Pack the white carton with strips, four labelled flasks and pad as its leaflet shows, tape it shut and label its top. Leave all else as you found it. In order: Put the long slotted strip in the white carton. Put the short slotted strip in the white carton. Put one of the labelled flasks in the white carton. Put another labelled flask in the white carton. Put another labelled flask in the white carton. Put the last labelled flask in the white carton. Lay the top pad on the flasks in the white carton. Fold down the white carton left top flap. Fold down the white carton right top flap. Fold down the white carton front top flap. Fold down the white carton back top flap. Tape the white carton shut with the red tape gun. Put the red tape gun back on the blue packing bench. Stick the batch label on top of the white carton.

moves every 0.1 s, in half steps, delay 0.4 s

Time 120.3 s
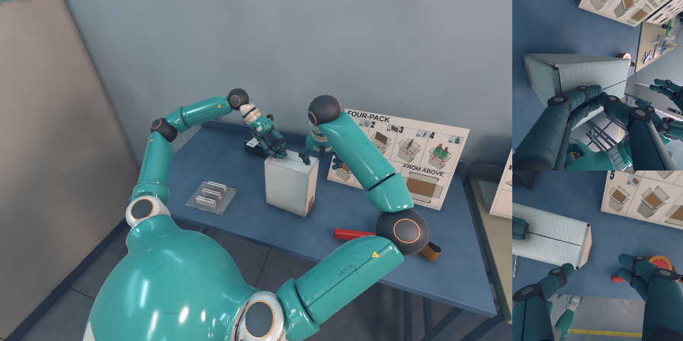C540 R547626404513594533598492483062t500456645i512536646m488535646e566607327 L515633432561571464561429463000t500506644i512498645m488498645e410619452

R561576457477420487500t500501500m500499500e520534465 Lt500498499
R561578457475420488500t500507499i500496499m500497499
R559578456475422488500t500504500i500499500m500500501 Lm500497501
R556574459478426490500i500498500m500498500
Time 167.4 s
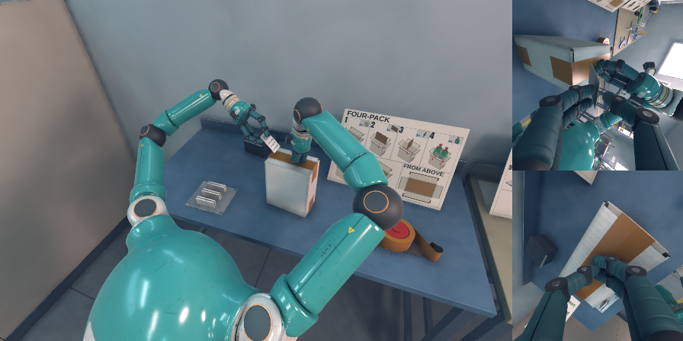C540 R527635425494593536515537408000t500495644i512501644m488500644e556600337 L500620439566549444547414480011t500516646i512489646m488486646e397625453

hold
Li500499500
hold
R504496500502504501500
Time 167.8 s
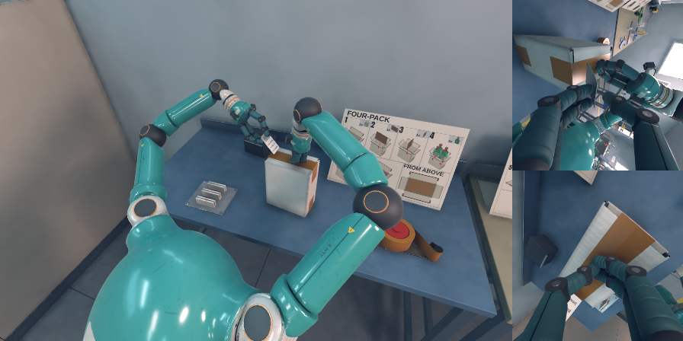C540 R527635425494593536515537408000t500495644i512501644m488500644e556600337 L500620439566550444547414480013t500516646i512486647m488486646e398625453

R508476497504510500500
R515466493513518499500
R522470487520528497500t500510495e519494462
R528476483525534497500e525500456 Li500501500
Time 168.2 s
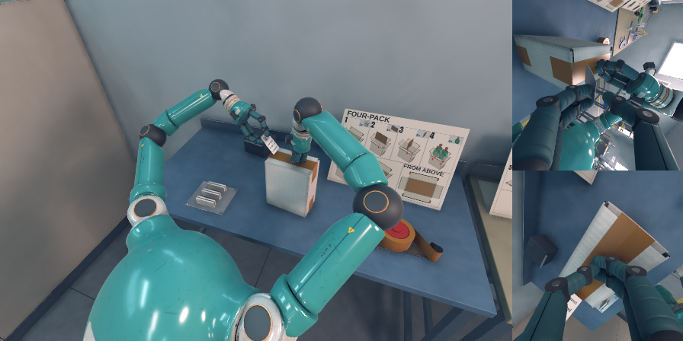C540 R527635425494593536515537408000t500495644i512501644m488500644e556600337 L500620439566550444547414480013t500516646i512485647m488486646e398625453

R529480485527536497500e525508462
R527480487527534497500e521508467 L514502492497500497500
R527482487525534497500e517506472 L534504479494500493500
R519486490519524496500t500504498i500498499m500498499e511504483 L550506470492500493500
